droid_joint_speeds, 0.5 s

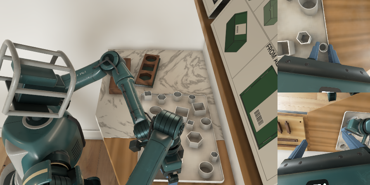R joints 144 57 -108 99 -56 113 -136, 370 -300 247, 0 0 -100, 0 100 0, 110. L joints 118 -6 -111 90 93 -50 -119, 452 -165 41, 39 -31 -87, -60 -80 1, 27. Torso joints 267. Base. Camera 162 -763 986, 21 73 -65, 96 -27 0

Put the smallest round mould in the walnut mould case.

[0.00, 0.00, 0.00, 0.00, 0.00, 0.00, 0.00, 0.00, 0.18, 0.14, 0.20, -0.04, 0.26, -0.24, -0.20, 0.83, 0.000, 0.000, 0.000, 0.000]
